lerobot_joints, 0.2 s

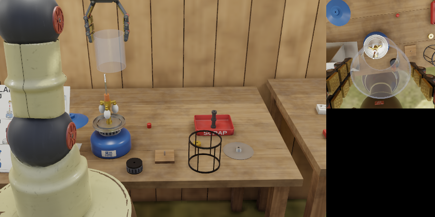R joints 4 9 17 85 0 68 -1, 611 -39 430, 1 -1 -100, -4 -100 1, 99. Torso joints 247. Base. Camera -600 -268 825, 88 4 -48, 4 -100 -1
{"j1.pos": 3.8, "j2.pos": 9.1, "j3.pos": 17.4, "j4.pos": 84.7, "j5.pos": -0.5, "j6.pos": 67.7, "j7.pos": -1.3, "grip.pos": 75, "t1.pos": 246.9, "forward.pos": 0.0, "left.pos": 0.0, "turn_left.pos": 0.0}

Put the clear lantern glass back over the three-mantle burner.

{"j1.pos": 2.0, "j2.pos": 7.5, "j3.pos": 18.1, "j4.pos": 86.7, "j5.pos": -0.1, "j6.pos": 67.1, "j7.pos": 0.2, "grip.pos": 69, "t1.pos": 247.0, "forward.pos": 0.0, "left.pos": 0.0, "turn_left.pos": 0.0}
